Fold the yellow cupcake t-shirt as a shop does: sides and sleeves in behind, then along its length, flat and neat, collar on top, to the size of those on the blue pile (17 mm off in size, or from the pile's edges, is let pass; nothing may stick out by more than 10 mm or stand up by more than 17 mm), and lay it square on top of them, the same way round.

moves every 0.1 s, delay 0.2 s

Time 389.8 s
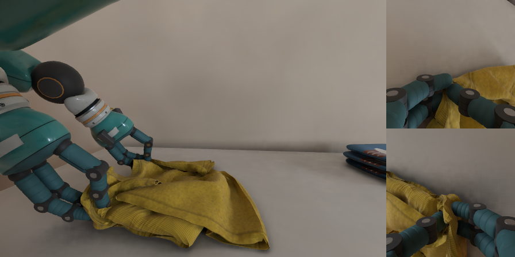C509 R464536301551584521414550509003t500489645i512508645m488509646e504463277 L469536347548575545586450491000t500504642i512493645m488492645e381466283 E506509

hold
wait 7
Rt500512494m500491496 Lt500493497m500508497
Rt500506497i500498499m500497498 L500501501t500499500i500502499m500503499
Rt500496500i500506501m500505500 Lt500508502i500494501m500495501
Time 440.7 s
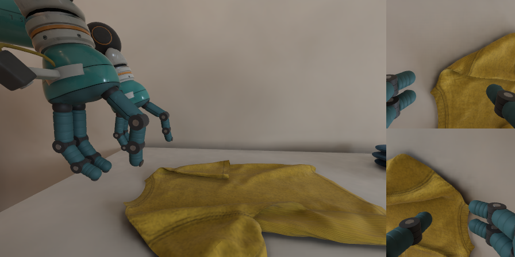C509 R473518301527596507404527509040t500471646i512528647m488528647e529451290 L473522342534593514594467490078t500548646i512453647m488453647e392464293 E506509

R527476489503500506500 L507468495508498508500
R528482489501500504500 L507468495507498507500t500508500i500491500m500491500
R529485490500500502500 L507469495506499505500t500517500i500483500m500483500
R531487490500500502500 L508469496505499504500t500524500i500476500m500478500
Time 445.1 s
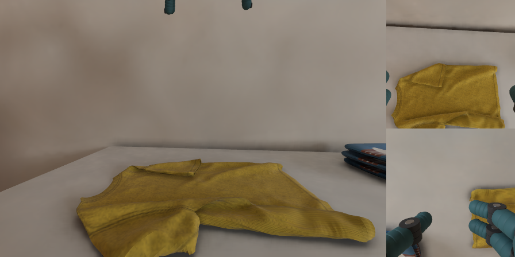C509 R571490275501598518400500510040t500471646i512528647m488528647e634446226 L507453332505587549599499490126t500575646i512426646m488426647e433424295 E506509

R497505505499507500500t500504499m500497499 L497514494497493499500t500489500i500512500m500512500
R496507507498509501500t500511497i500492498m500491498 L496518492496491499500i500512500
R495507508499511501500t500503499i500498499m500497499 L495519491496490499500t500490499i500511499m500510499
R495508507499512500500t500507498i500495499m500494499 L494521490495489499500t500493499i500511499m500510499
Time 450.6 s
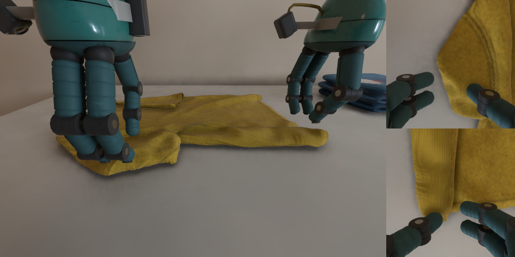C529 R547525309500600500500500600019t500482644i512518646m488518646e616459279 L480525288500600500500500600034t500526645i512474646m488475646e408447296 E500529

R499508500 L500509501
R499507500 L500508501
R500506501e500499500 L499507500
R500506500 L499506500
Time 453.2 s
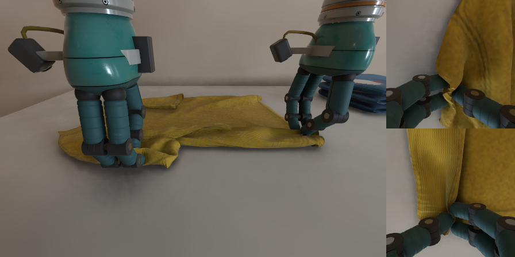C529 R547532307500600500500500600000t500494642i512507644m488507644e616462280 L479533290500600500500500600000t500508642i512491644m488491644e409452296 E500529

Lt500496499m500503499
Rm500497499
Rt500504499 Li500504499
Rm500497499 Lm500503499
hold
Ri500496499m500496499 L500499500t500496499
R500498500499500500500t500504499 L499494501
R500496501498500500500 L498488502499501500500i500505499m500504499
R500495501498500500500t500505498i500495498m500495498 L497485502498501500500
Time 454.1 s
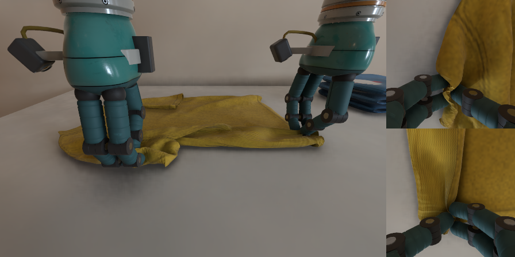C529 R547532307500600500500500600000t500494643i512507645m488507645e616462280 L479532290500600500500500600000t500507642i512492645m488493644e409452296 E500529

R500495501497500500500 L497484503498500500500t500496498
R500496502496500500500t500505498 L497484505498500500500t500495498i500505498m500504499
R500497502496500500500 L496484506497500500500e494489495
R500499502496500500500 L496486507497500500500i500506498m500505498
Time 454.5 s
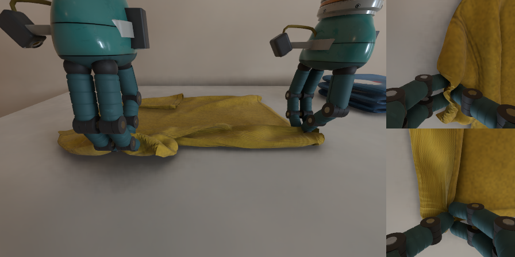C529 R547530308499600496500504600000t500495643i512506645m488506645e616461280 L478526291500600498501502600000t500507643i512492645m488493645e406449295 E500529

R500499503496500500500 L496489508497500500500
R500499504496499500500 L496492510496500500500t500494498
R500500504496500500500 L495495513494500500500
R500500505496500499500 L495496515492500500500
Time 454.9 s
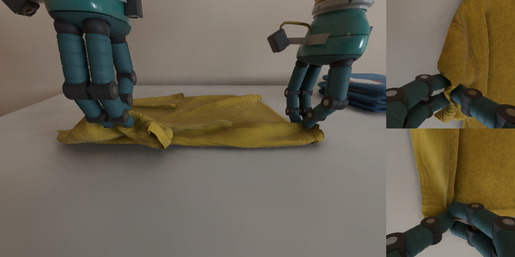C529 R547528309499600490500510600000t500495643i512506645m488506645e614461282 L476520294500600494501506600000t500507643i512492645m488493645e404445293 E500529

R500500505495500500500 L495497517491500500500
R500500505495500500500 L495498518492500500500m500505498
R501500505495500500500 L496499518492500500500
R500500505496500500500 L496499517492500500500
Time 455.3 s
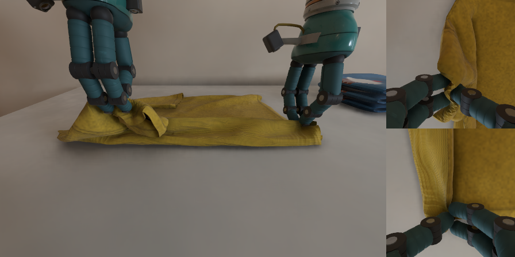C529 R547528311500599483500517599000t500495643i512506645m488506645e612462284 L474518300500598482501518598000t500507643i512492646m488493645e403446293 E500529

R500501505496500500500 L496501516492500500500
R500501505496500500500 L497505515493500500500
R500502504496500500500 L497508514493500500500
R500502504496500500500 L497510513493500500500
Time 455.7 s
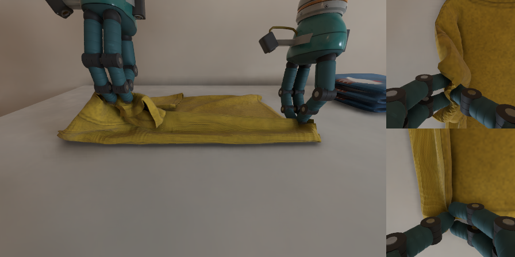C529 R547528313500597477500523597000t500495643i512506645m488506645e610463285 L472518308500595470500530595000t500506643i512492646m488493645e405449295 E500529

R500502504496500500500 L498511512494500500500
R500502503496500500500 L499512511495500500500
R500502503497500500500 L499512510495500501500
R500502503497500500500 L498512509495500500500
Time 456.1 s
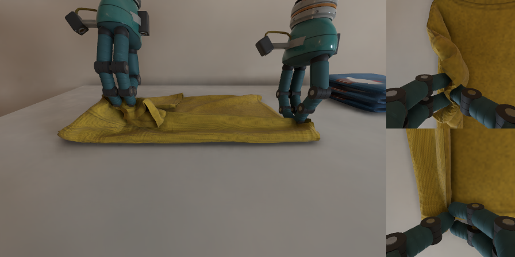C529 R547529314500596471500529596000t500495643i512506645m488506645e608464287 L471522313501592461501539592000t500506643i512492646m488493645e409454297 E500529

R500501502 L499510507496500500500i500507497
R500501501499500500500 L499506504
hold
hold
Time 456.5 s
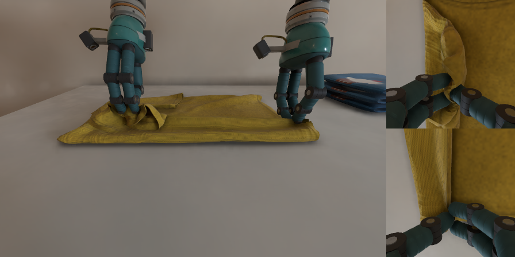C529 R547530315500594466500534594000t500495643i512506645m488506645e606465289 L471527317500589454500546589000t500506643i512492646m488493645e413459299 E500529

hold
hold
R500500501499500500500 L500500499
R500500502 L499500498
R499500503498500500500 L499501496
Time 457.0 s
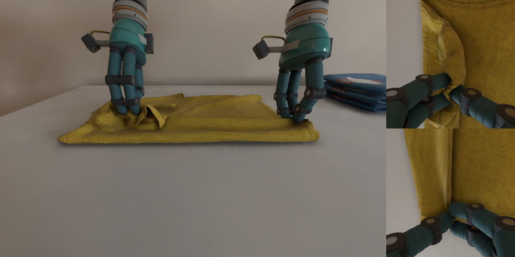C529 R547530315500594466500534594000t500495643i512506645m488506645e606466289 L471527317500589454500546589000t500506643i512492646m488493645e414459299 E500529

R499500503 L499501495
R500500503498500500500 L498501495
R500501504498500500500 L498501494499500500500
R499501504498500499500 L498501494
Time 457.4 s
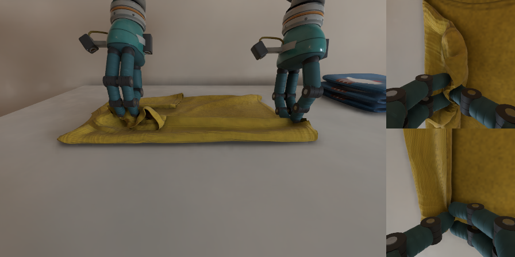C529 R547530316500593464500536593000t500495643i512506645m488506645e604466290 L470527316500589454500546589000t500506643i512492646m488493645e413459299 E500529

R499501503498500499500 L498501495
R500500503498500500500 L499501496
R500500502 L499501496
Le500497500
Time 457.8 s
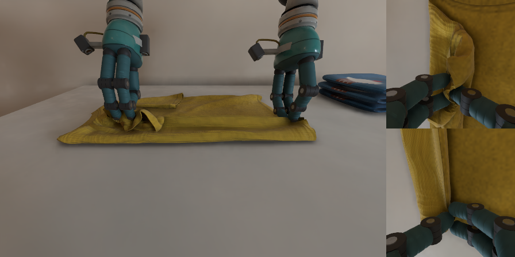C529 R547530318500592461500539592000t500495643i512506645m488506645e602467291 L469528313500588453500547588000t500506643i512492646m488493645e411459298 E500529

hold
hold
R500500501
hold
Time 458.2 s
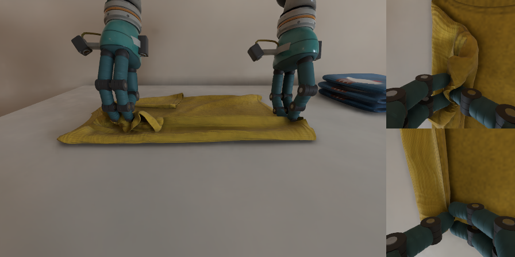C529 R547530318500592460500540592000t500495643i512506645m488506645e602467291 L469528312500588453500547588000t500506643i512492646m488493645e410458298 E500529

R500500500
Rt500505498i500495498
R500500500499500500500t500503499i500497499m500497499 L500500501t500496498i500505498m500503499
R500500501t500497500i500502500m500502500 L500500502t500503500i500499499m500498500
Rt500491502i500507501m500507501 L500500504t500509502i500493501m500492501
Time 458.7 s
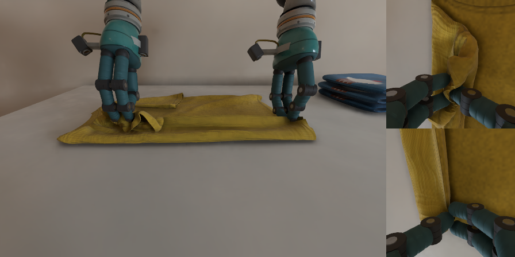C529 R547530318500592460500540592000t500495643i512506645m488506645e602467291 L469528312500588453500547588000t500506643i512492646m488493645e410458298 E500529

R500500501t500489502i500509501m500509501 L500500505t500510502i500492501m500491501
R500500501 L500500504t500509502i500493501
R500500502t500496501i500504501m500504501 L500500504t500504501
L500500504i500499500
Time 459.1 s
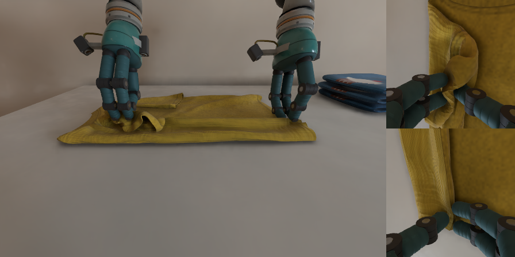C529 R547530319500591459500541591007t500488645i512511646m488511646e601467292 L469528314500588453500547588009t500513645i512487646m488487646e411458298 E500529

R500500501 L500500504
hold
L500500501
hold
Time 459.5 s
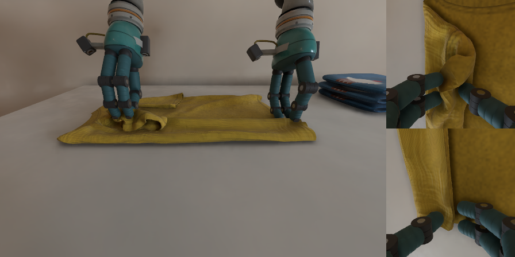C529 R547530319500591459500541591015t500484646i512515647m488515647e601467292 L469528316500588453500547588016t500517646i512484647m488484646e412459299 E500529

hold
R500494505503500500500t500498500i500501500m500501500e501492499 L500492510504501500500t500502500i500498500m500498500
R500487509506500500500t500496500i500504500m500504500 L500483519509501500500t500504500i500496500m500496500
R500483512508500500500t500489500i500511500m500511500 L500475518512500498500t500512500i500488500m500488500
R501484513509500500500t500491500 L500473511512499495500t500519500i500480500m500480500
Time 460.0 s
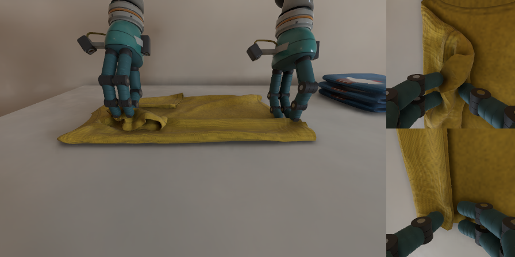C529 R547530320500592460500540592015t500483646i512515647m488515647e601466292 L469527318500589455501545589017t500518646i512484647m488484646e413458299 E500529

R501481516511500500500i500507500m500507500 L501468504512498492500t500525500i500475500m500475500
R501481516511500500500 L503466500512497489500t500527500i500472500m500472500
R501482516511500500500 L506464498512498487500t500523500i500476500m500476500
R502484516511500500500 L507464497512498487500t500515499
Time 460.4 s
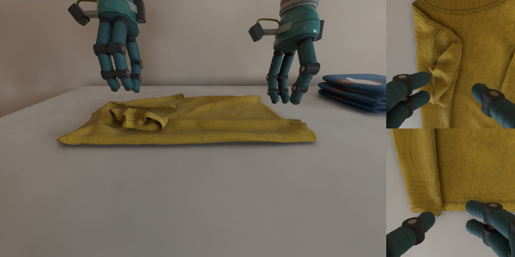C529 R547522326500596474500526596034t500474646i512525647m488525647e602461291 L470515323507596472502528596053t500536646i512466647m488466647e407450295 E500529

R502486515511500500500 L509465496511498487500
R502488513510500500500 L510467496509498488500
R503491511509500500500 L509471496508498490500t500501500
R503493509507500500500 L508476496507498492500
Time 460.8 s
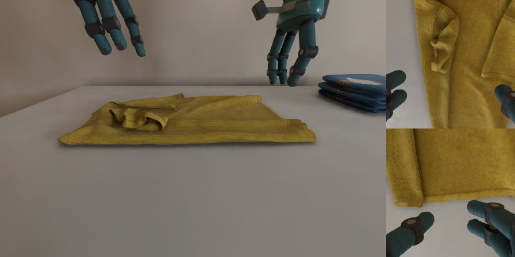C529 R547515334500600490500510600036t500473646i512526647m488526647e604457290 L473500323526596490502510599098t500558646i512443647m488443647e396444288 E500529

R501496505504500500500 L505486498504499495500
Le499497498
hold
hold
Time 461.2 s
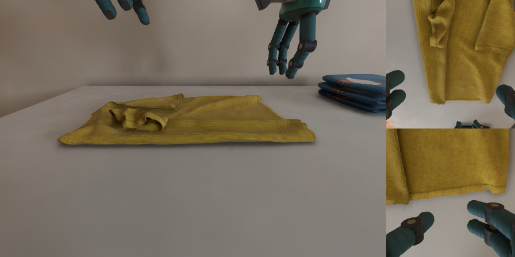C529 R548512338500600500500500600036t500473646i512526647m488526647e605456288 L477489321537593500500499600100t500559645i512442647m488442647e391442283 E500529

L497503499500500505500t500495500i500503500m500504500
L494506497500500510500t500487500i500511500m500512500
L493509496500500513500
L492511496500500516500i500511500m500511500
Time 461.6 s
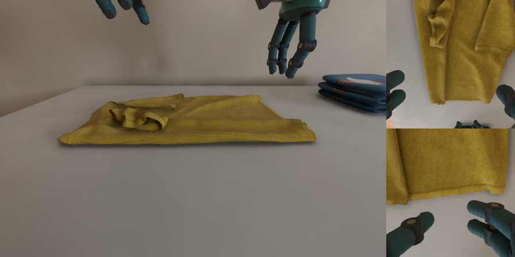C529 R548512338500600500500500600036t500473646i512526647m488526647e605456288 L476490321535594500500500600099t500558645i512443647m488443647e392441283 E500529

R500500500 L490511495500500518500t500496500i500504500m500505500
L490511495500500518500t500497500i500504500m500503500
L489512495500500519500t500504500m500503500
L489513495500500519500t500502500m500501500e520492509
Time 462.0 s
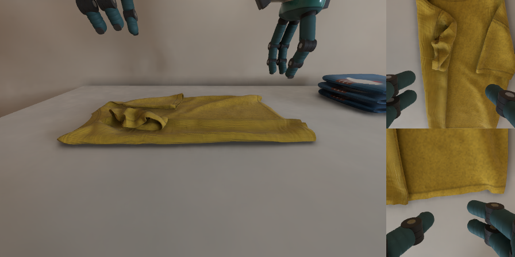C529 R548512338500600500500500600036t500473646i512526647m488526647e605456288 L472494319513599500500500600075t500547646i512455647m488455647e398438287 E500529

L490512495500500518500t500501500m500501500
L491511495500500516500t500494500i500504500m500504500
L492509496500500514500t500496500i500501500m500500499
L493508497500500512500t500497500i500502500m500502500
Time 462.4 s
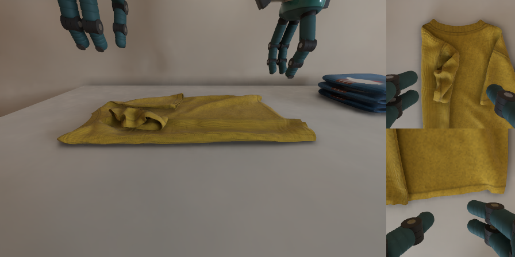C529 R548512338500600500500500600036t500473646i512526647m488526647e605456288 L467500317485599500500500600074t500548646i512456647m488457647e406435291 E500529

Li500499500m500498500
L499501500500500502500
hold
hold
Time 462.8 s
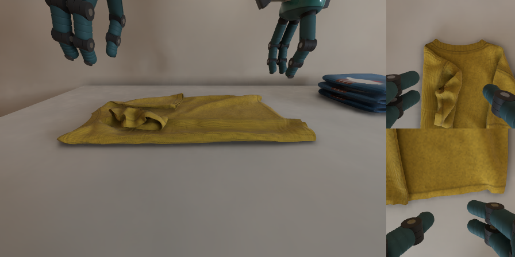C529 R548512338500600500500500600036t500473646i512526647m488526647e605455288 L463503316469595500501500600069t500544646i512458647m488458646e411435293 E500529

L501502499500504500500t500496500i500504500m500504500
L501504498500508499500t500488500i500512500m500512500
L501505498499510499500t500488500m500512500
L501504498499511499500t500488500i500512500m500512500
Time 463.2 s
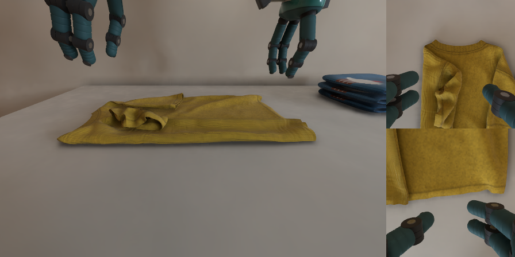C529 R548512338500600500500500600036t500473646i512526647m488526647e605455288 L463503316469595501503500600068t500543646i512458647m488458647e412435293 E500529

L502505498499512499500t500488500i500513500m500512500
L502506498499513499500t500498500i500502500m500501500
L502506498500514499500t500494498i500505498m500504499
L502506498500515499500t500496500i500504500m500505500
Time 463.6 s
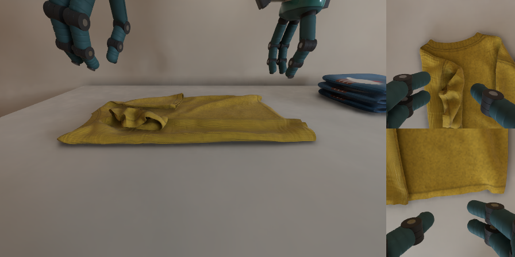C529 R548512338500600500500500600036t500473646i512526647m488526647e605456288 L464505315471595505519501598040t500529646i512472647m488472647e411436293 E500529

L502506497499516499500t500495499i500505499m500504499
L501507497499517500500t500493498i500506499m500506499
L501507498499517500500t500499500i500501500m500501500
L502507497499517499500t500497500i500502500m500503500e495501498
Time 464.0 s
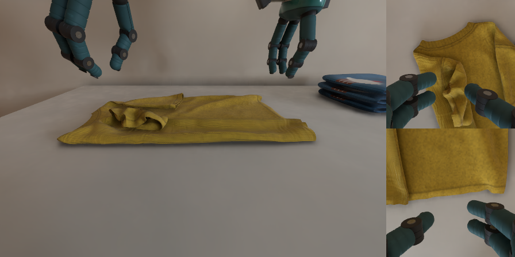C529 R548512338500600500500500600036t500473646i512526647m488526647e605455288 L465508314474596510541502591029t500523645i512477646m488477646e409438293 E500529

L502507497499518498500t500502502i500499501m500500501e495500497
L502507497499518499500t500498500i500502500m500502500
L502508498499518499500t500502501i500499501m500500501
L502508498499518499500i500499500
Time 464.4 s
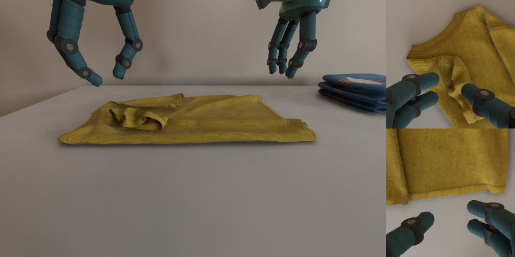C529 R548512338500600500500500600036t500473646i512526647m488526647e605455288 L466511313478596516564502577024t500520645i512480646m488479646e407439292 E500529

L502507497499518499500
L502507497499518499500t500501500
L502507497499518499500
L502507498499517499500
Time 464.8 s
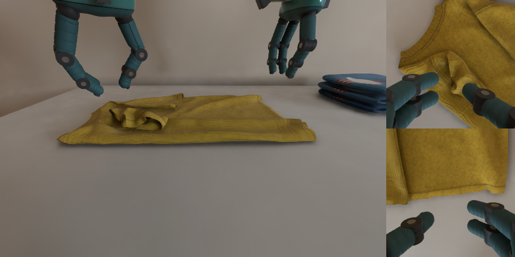C529 R548512338500600500500500600036t500473646i512526647m488526647e605455288 L467514312484597519582502557026t500522646i512479647m488479647e404441292 E500529

L501507498499516499500
L501506498499515499500
L501506498499514499500
L502506498499514499500e496501498
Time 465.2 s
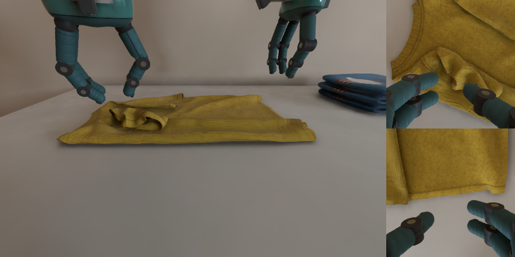C529 R548512338500600500500500600036t500473646i512526647m488526647e605455288 L468517311491597521594501533026t500522646i512479646m488479647e401444291 E500529

L502505498499513499500
L501504499499511500500
L501504499500510500500
L501504499500509499500
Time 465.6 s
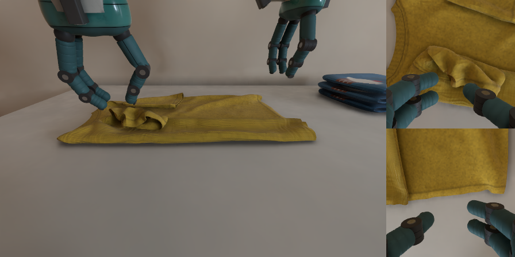C529 R548511338500600500500500600036t500473646i512526647m488526647e605455288 L469520310497598521599500512026t500522646i512479646m488479647e399444290 E500529

hold
L500501500500502500500
L500500500
hold
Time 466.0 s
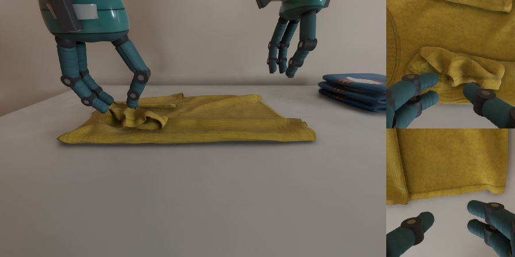C529 R548511338500600500500500600036t500473646i512526647m488526647e605455288 L469521310500598521600500500026t500522646i512479646m488479647e397446289 E500529

L500500500m500501500
L500503500t500496499i500502500m500504499
L500506500t500498500m500502500
L501508501t500496499i500503499m500503499
L501509501499499500500t500500501i500501500m500499500
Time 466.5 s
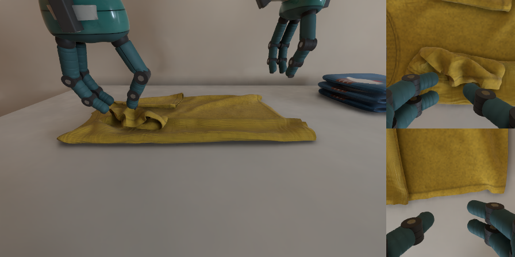C529 R548511338500600500500500600036t500473646i512526647m488526647e605455288 L469522310500598521600500500025t500522645i512479646m488480647e397446289 E500529

L501509500m500499500
L501509501
L500508501
L500507500
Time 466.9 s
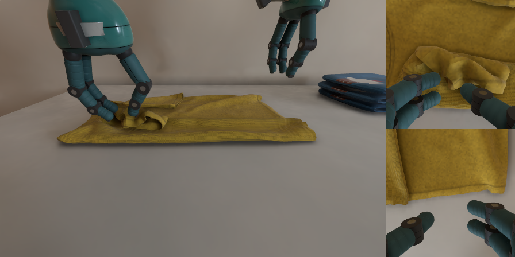C529 R548511338500600500500500600036t500473646i512526647m488526647e605455288 L470525310500598520600500500021t500520646i512481646m488482646e398448290 E500529

L501504500
hold
L500500500
hold
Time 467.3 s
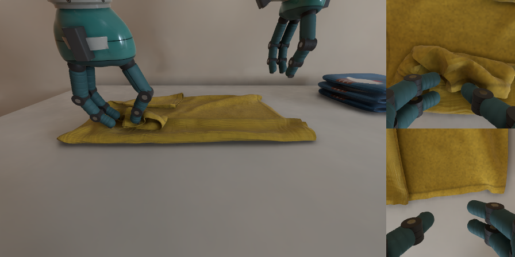C529 R548511338500600500500500600036t500473646i512526647m488526647e605455288 L470528310500598520600500500022t500520646i512481646m488481646e399450291 E500529

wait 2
Lt500498499
Lt500494498i500503499m500503499
Lt500491497i500505499m500505499
Lt500491497i500506498m500506498
Li500505499m500505499
Lt500502502i500500501m500501501
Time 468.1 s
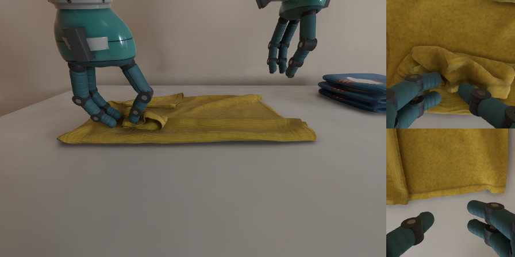C529 R548511338500600500500500600036t500473646i512526647m488526647e605455288 L470528310500598520600500500015t500515644i512483646m488483646e399450291 E500529

Lt500502503i500501502m500501502
Li500502501m500502501
Lt500501500i500499500m500499500
L500498500t500496499i500503499m500503499
L500492499499500500500t500495500i500504500m500505500
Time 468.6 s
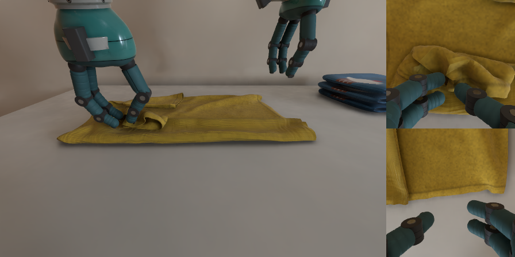C529 R548511338500600500500500600036t500473646i512526647m488526647e605455288 L470528310500598520600500500008t500513645i512487646m488487647e399450291 E500529

L501486498t500496501i500504501m500504501
L501482496498500500500t500497501i500504501m500504501
L501479495t500495500i500505500m500505500
L502478495497500500500t500495500i500506500m500506500
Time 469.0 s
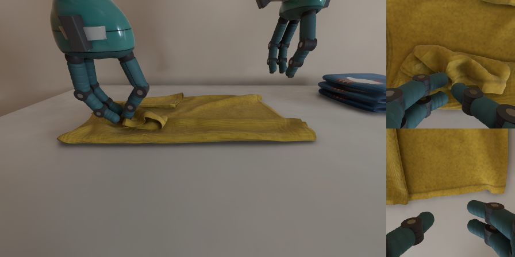C529 R548511338500600500500500600036t500473646i512526647m488526647e605455288 L470525310500598519600500500002t500509645i512489646m488491647e398448290 E500529

L503478494496500500500t500495500i500506500m500506500
L503479493496500500500t500497499i500502499m500503499
L503480493496501500500t500500499i500501499m500501499
L503483494497500500500i500501499
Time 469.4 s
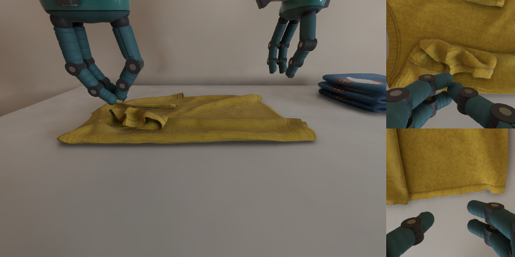C529 R548511338500600500500500600036t500473646i512526647m488526647e605455288 L471515307500599515600500501000t500505646i512494647m488495648e398444289 E500529

L502487495498500500500i500502499m500501499e503490498
L501494497t500498499i500503499m500502499
Lt500496499i500504499m500503499
Lt500497499i500503499
